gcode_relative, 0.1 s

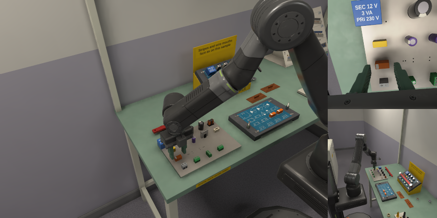R 398 414 37, -1 0 -100, -2 -100 0, 43. Base. Camera -99 684 693, 72 -33 -61, -48 -88 -8

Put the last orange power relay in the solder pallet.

G91 G1 X-0.9 Y0.1 Z-6.1
